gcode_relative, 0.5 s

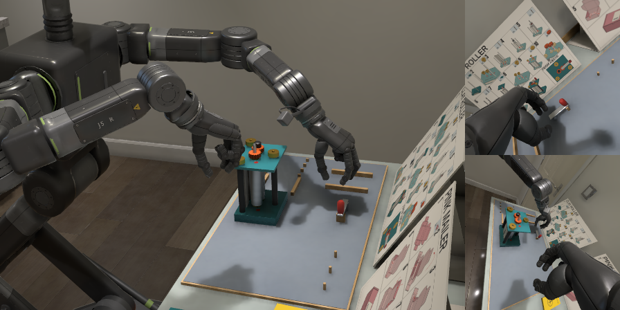R 481 -231 244, 0 0 -100, 64 77 0, 23, tips 15 28 124, 24 65 125, 6 65 125, -10 40 66, -21 39 60. L 656 48 97, 0 0 -100, -99 11 0, 27, tips 15 -26 124, 24 -68 125, 6 -67 125, -10 -40 66, -22 -39 60. Base. Camera 895 -1253 821, -31 84 -45, 94 32 -6

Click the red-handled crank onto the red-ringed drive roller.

T1 G91 G1 X1.0 Y-4.4 Z0.3 A-0.1 B-0.3 C-0.5 S22.4
T2 G91 G1 X15.7 Y-16.5 Z-13.3 A0.3 B0.2 C4.0 S27.0
